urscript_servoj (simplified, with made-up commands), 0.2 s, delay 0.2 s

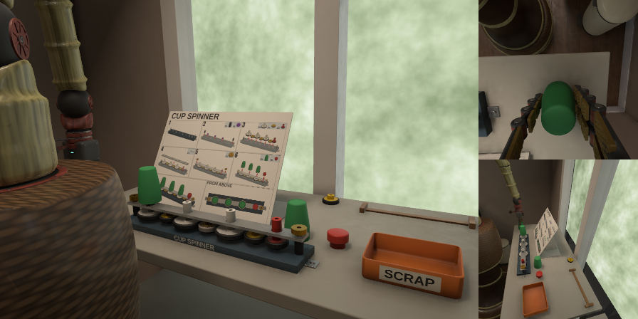R joints -29 19 40 106 1 15 41, 412 215 33, -1 0 -100, 22 98 0, 54. Torso joints 260. Camera -302 -488 338, 92 33 -21, 33 -94 -4
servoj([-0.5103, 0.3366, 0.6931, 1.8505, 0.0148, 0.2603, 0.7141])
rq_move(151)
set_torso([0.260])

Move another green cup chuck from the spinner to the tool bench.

servoj([-0.5087, 0.3388, 0.6942, 1.8490, 0.0149, 0.2580, 0.7123])
rq_move(124)
